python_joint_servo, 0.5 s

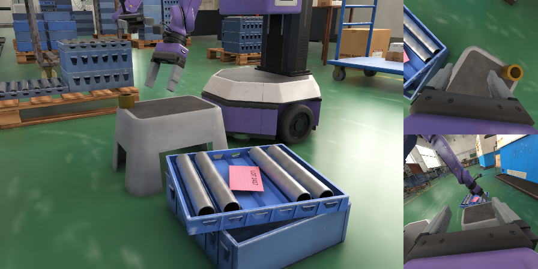R joints 103 45 40 89 54 -71 70, 518 -101 469, 0 100 -7, 100 -1 -8, 94. L joints 120 4 8 98 -104 -23 -49, 582 250 305, 46 18 -87, 36 -93 0, 82. Torso joints 249. Camera 928 1144 496, -45 -83 -34, -88 48 -1
right.servo_j([1.802, 0.784, 0.702, 1.559, 0.938, -1.241, 1.224])
right.gripper.move(0.094)
left.servo_j([2.089, 0.071, 0.145, 1.715, -1.816, -0.405, -0.847])
left.gripper.move(0.082)
torso.move(0.249)

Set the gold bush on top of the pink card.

right.servo_j([1.804, 0.785, 0.701, 1.561, 0.937, -1.240, 1.225])
left.servo_j([1.968, -0.090, 0.253, 1.471, -1.556, -0.382, -1.212])
